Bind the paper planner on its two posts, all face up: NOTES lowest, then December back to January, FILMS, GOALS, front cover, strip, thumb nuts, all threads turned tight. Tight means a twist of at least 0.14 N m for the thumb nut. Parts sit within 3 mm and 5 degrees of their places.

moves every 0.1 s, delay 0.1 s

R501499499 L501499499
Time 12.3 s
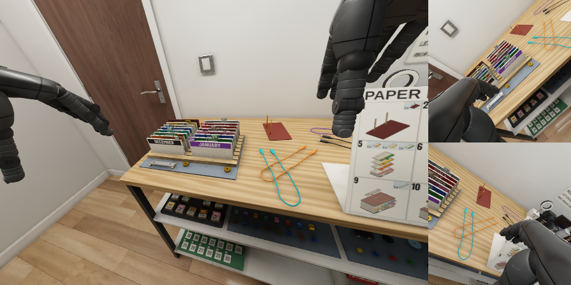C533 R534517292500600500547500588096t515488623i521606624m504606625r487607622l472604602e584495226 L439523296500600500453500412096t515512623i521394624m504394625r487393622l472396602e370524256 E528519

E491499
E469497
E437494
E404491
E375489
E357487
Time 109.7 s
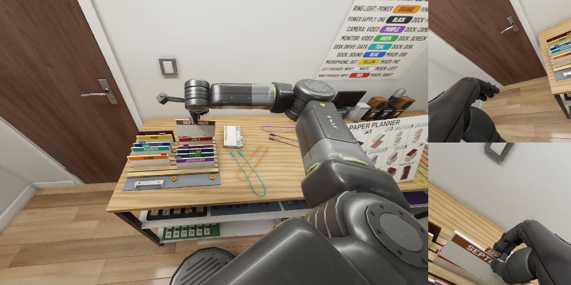C546 R486587374491599511504490599000t515539624i524553625m506554625r490542556l478542551e570548337 L391525247500600500548500412096t515512623i521394624m504394625r487393622l472396602e394514157 E470544

R537496517483517516500
R537498517483518517500
R536500517483518517500
R536503517482517517500
R537506516482517517500
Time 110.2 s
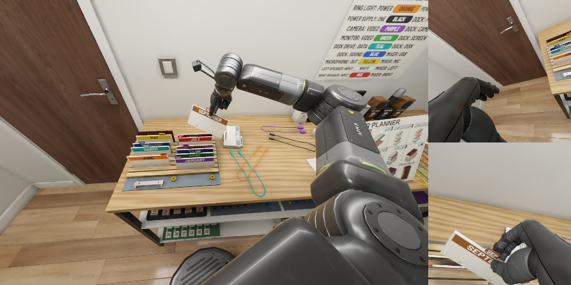C546 R503585381462592489532525591000t515539624i524553625m506554624r490542556l478542551e586551330 L391525247500600500548500412096t515512623i521394624m504394625r487393622l472396602e393514157 E470544

R537509516483518517500
R536511516483518517500
R536513515483517516500
R536515515483517516500
R536516515483517517500
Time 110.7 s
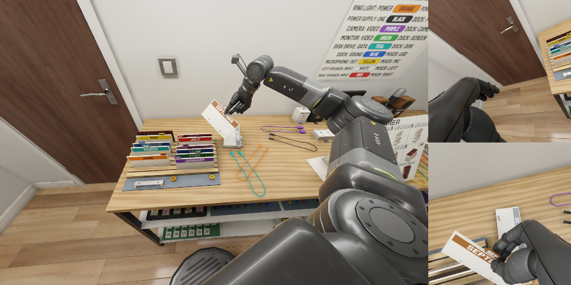C546 R520590388431570481543561566000t515539624i524553625m506553624r490542556l478542551e597555323 L391525247500600500548500412096t515512623i521394624m504394625r487393622l472396602e393514157 E470544

R536517515483517517500
R535518514483517517500
R535523513483518516500
R534527513483517516500
R532533512484516515500t501515494m500494497r499501500
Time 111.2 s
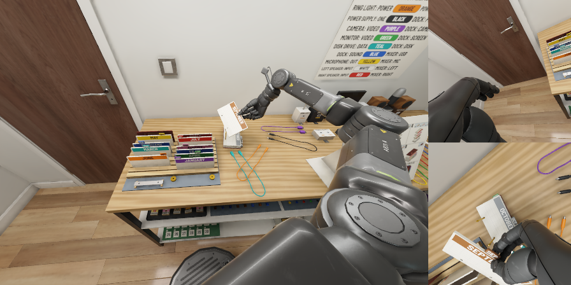C546 R538599395409541489536588531000t515539624i524553625m506553624r490542556l478542551e601558318 L391525247500600500548500412096t515512623i521394624m504394625r487393622l472396602e393514157 E470544

R529538512485516515500
R524541510487514513500
R521540508489511510500
R514531505492508507500e490513506
R509521504495505505500e490509507
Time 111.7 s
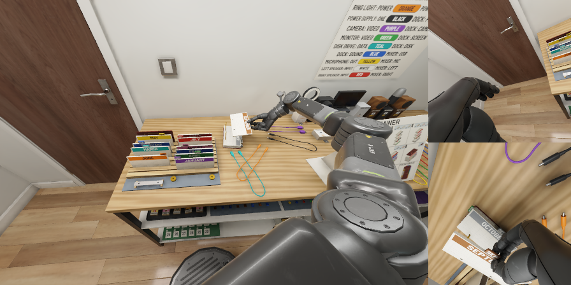C546 R551618400402517505517598503000t515539624i524553625m506554624r489543556l478542551e597567320 L391525247500600500548500412096t515512623i521394624m504394625r487393622l472396602e393514157 E470544

R504509502498503502500
hold
hold
hold
hold
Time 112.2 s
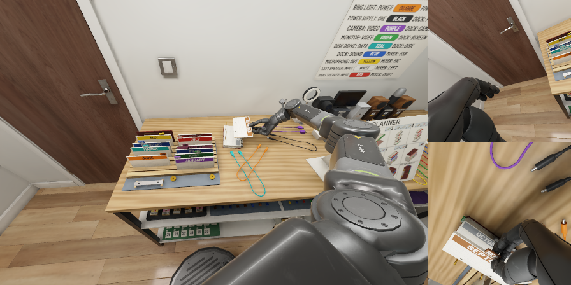C546 R553621401401514508514599499000t515539624i524553625m506554624r489543556l478542551e597567321 L391525247500600500548500412096t515512623i521394624m504394625r487393622l472396602e393514157 E470544

hold
hold
R498498500
R497498500
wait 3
R491498502499499501500
R483497503499499502500
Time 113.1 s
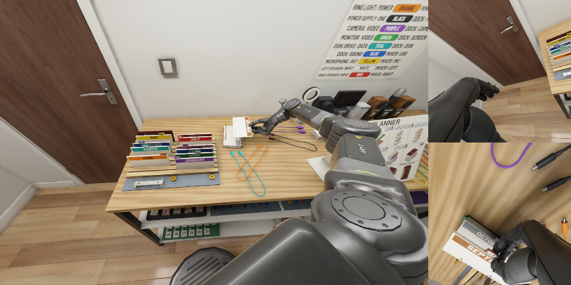C546 R553621401401514508514599499000t515539624i524553625m506554624r489543556l478542551e597567321 L391525247500600500548500412096t515512623i521394624m504394625r487393622l472396602e393514157 E470544

R476496504499499503500
R476497504
R481500502500500502500
R488502500500500501500
R493504498
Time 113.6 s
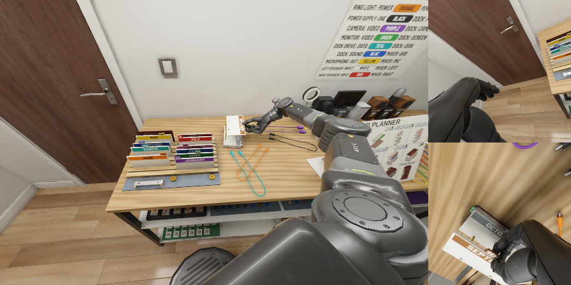C546 R543620403401511507510599498000t515539624i524553625m506554624r489543556l478542551e593569323 L391525247500600500548500412096t515512623i521394624m504394625r487393622l472396602e393514157 E470544

R495504499
R497504499
R498503500
R497503499
R497503499
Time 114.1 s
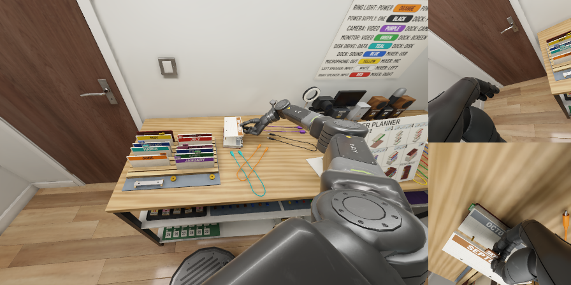C546 R541622402401511507510599498000t515539624i524553625m506554624r489543556l478542551e592570323 L391525247500600500548500412096t515512623i521394624m504394625r487393622l472396602e393514157 E470544

R498502500500500498500
R499501501500500497500
R499500500500500496500
R499501500500500495500
R499501500500500495500
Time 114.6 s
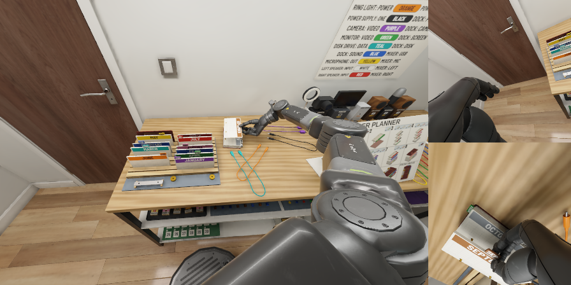C546 R540624402401515507515599498000t515539624i524553625m506554624r489543556l478542551e593569323 L391525247500600500548500412096t515512623i521394624m504394625r487393622l472396602e393514157 E470544

R499502500499500496500
hold
hold
hold
R499503501500500497500
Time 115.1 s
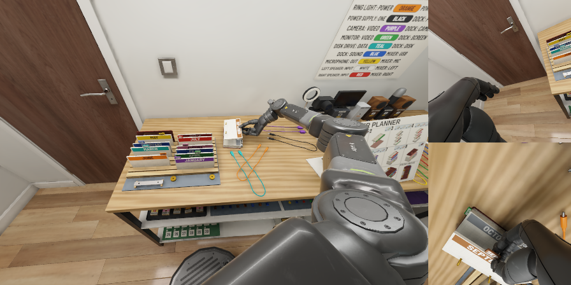C546 R540625402402519506519598497000t515539624i524553625m506554624r489543556l478542551e592569324 L391525247500600500548500412096t515512623i521394624m504394625r487393622l472396602e393514157 E470544

R499508501500500494500
R499512500500500491500
R498513499499500490500
R498511500499500492500
R499509501500500494500
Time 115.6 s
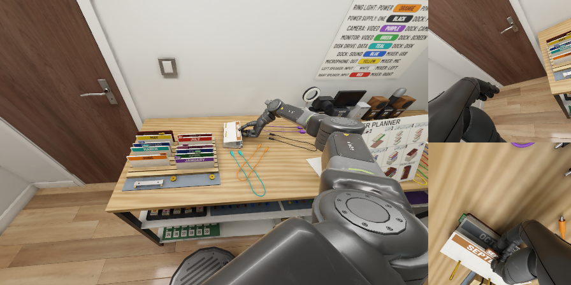C546 R540631402406532506532595496000t515539624i524553625m506554624r489543556l478542551e590568325 L391525247500600500548500412096t515512623i521394624m504394625r487393622l472396602e393514157 E470544

R500505500500500496500
hold
hold
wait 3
R501500499
hold
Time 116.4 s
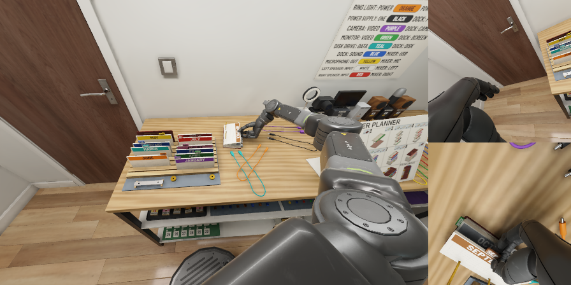C546 R540632402407535506535594496000t515539624i524553625m506554625r489543556l478542551e590568325 L391525247500600500548500412096t515512623i521394624m504394625r487393622l472396602e393514157 E470544

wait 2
Rt501507498i499496498m500497499
Rt499500500i500499500m500499500
Rt500499500i500501500m500501500
Rt500499500i500502500m500502500
Rt500499500i500503500m500503500
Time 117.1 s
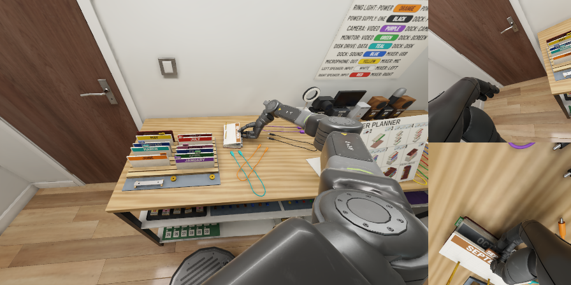C546 R541632402407535506535593496002t515537624i524554625m506554625r489543556l478542551e590568325 L391525247500600500548500412096t515512623i521394624m504394625r487393622l472396602e393514157 E470544

Rm500503500
Rt500499499m500503500
Rm500503500
Rm500504501
Rt500501500
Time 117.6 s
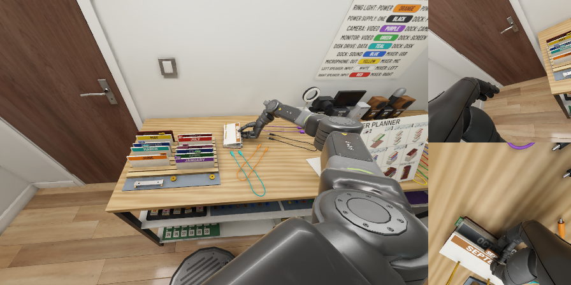C546 R541632402407535506535593496005t515537623i524557625m506555624r489543556l478542551e590568325 L391525247500600500548500412096t515512623i521394624m504394625r487393622l472396602e393514157 E470544

hold
Rm500505502
R503500500
R511499500
R518496499500499500500t500499500m500505501
R519491498501498499500m500503501
R510478495504495497500m500498499
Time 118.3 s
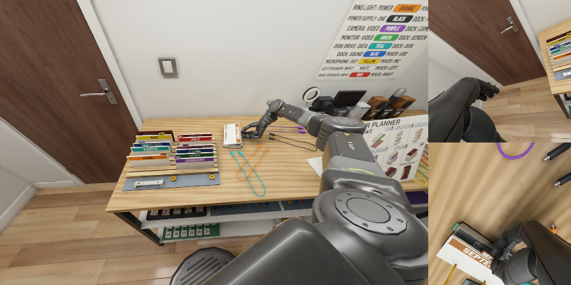C546 R547631401407536505536593497008t515537624i524557625m506561625r489543556l478542551e592567324 L391525247500600500548500412096t515512623i521394624m504394625r487393622l472396602e393514157 E470544

R494462492508491493500
R478452488511486490500i500501500r500500503l500500503
R469449485514483487500t500499501m500500501r500498506l501498505
R465457484515481486500m500501501r500499504l501497506
R464467483516480485500t500499501i500501500r500498505l501499503
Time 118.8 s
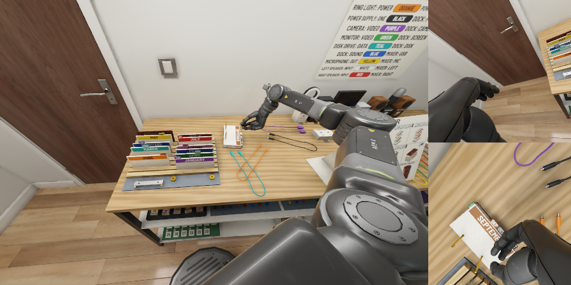C546 R537610395416553492550583525008t515535624i524558625m506559625r490542561l478540555e599558321 L391525247500600500548500412096t515512623i521394624m504394625r487393622l472396602e393514157 E470544

R464479482516480485500r500499504l500500502
R463487482516480484500r501498503l500500502
R462492481516479484500r500500502e489493509
R462494481516479485500r500500502
R463495481516480485500l501500501
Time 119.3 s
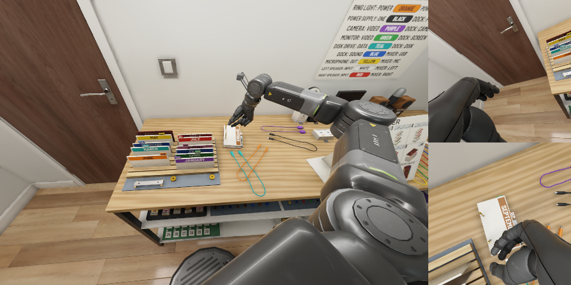C546 R520604385439578484553555564009t515535625i524559625m506559626r490540565l478540558e595555324 L391525247500600500548500412096t515512623i521394624m504394625r487393622l472396602e393514157 E470544

R463497480516480485500
R462497480517479484500
R462497480517479485500l500499501
R462497479516480485500
R463497479516480484500
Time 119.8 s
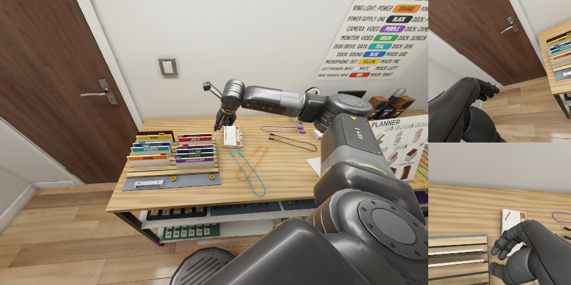C546 R502604376468594493535519592009t515535625i524559625m506559626r490540566l479539560e584554331 L391525247500600500548500412096t515512623i521394624m504394625r487393622l472396602e393514157 E470544

R463498479516480484500e467494515
R463502479517479485500
R466509480516480486500
R471517483513483487500
R478521486510488490500
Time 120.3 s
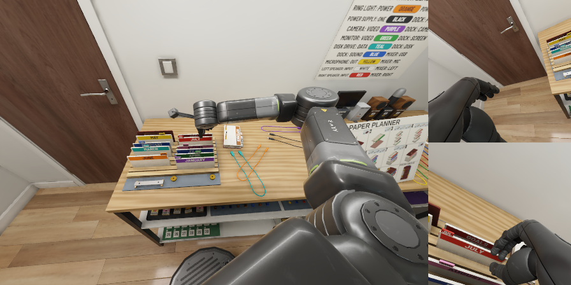C546 R485607367493599513502487599009t515535625i524559625m506559626r490540566l478539560e567553338 L391525247500600500548500412096t515512623i521394624m504394625r487393622l472396602e394514157 E470544

R485520491507492494500
R493514496504496497500
R498507499501498499500
R500501500
hold
